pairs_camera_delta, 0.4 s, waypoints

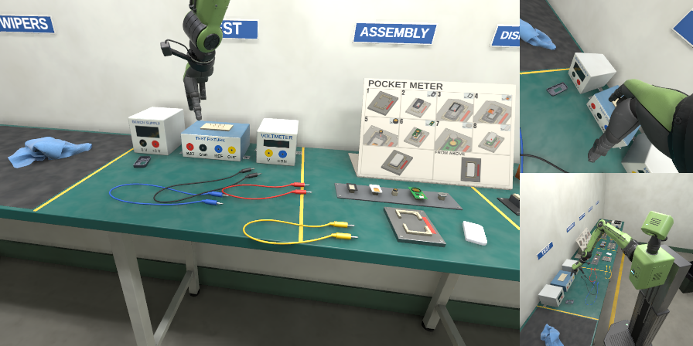R -179 -171 766, -2 90 43, -37 -40 84, 72, tips 15 -12 123, 15 105 124, 6 44 75, -10 40 66. Base. Camera 367, 3 -90 -44

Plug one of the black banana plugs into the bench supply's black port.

position x=-2 y=+27 z=+16 rotation rx=+0.7 ry=-0.4 rz=+0.3 grip=-1 thumb thumb_x=+0 thumb_y=+0 thumb_z=+0 index index_x=+0 index_y=+0 index_z=+0 middle middle_x=+0 middle_y=-1 middle_z=+1 ring ring_x=+0 ring_y=+0 ring_z=+0 | base forward=+0 left=+0 turn_left=+0.0
